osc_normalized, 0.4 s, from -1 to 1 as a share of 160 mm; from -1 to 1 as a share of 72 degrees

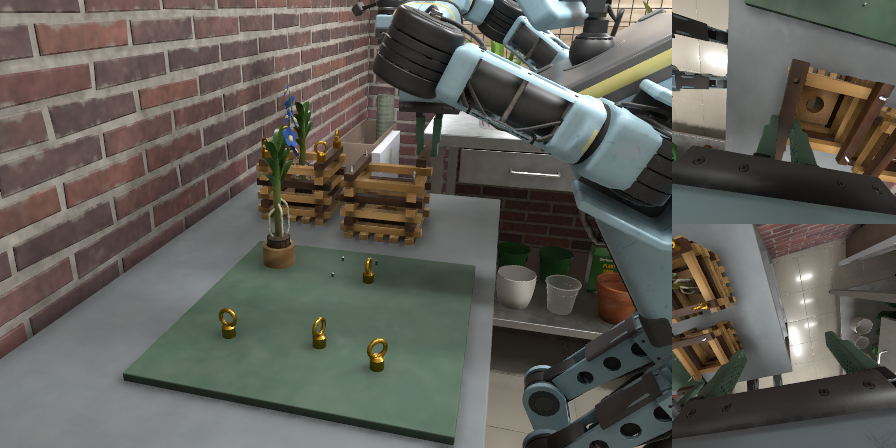R 533 -284 287, 0 0 -100, 0 -100 0, 110. L 395 -4 170, 0 0 -100, 100 1 0, 17. Base. Camera 253 1067 433, 27 -89 -36, -96 -29 0

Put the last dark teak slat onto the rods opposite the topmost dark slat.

[0.000, 0.000, 0.000, 0.000, 0.000, 0.000, -1.00, 0.080, -0.003, -0.062, 0.000, 0.000, 0.000, 1.00, 0.000, 0.000, 0.000]
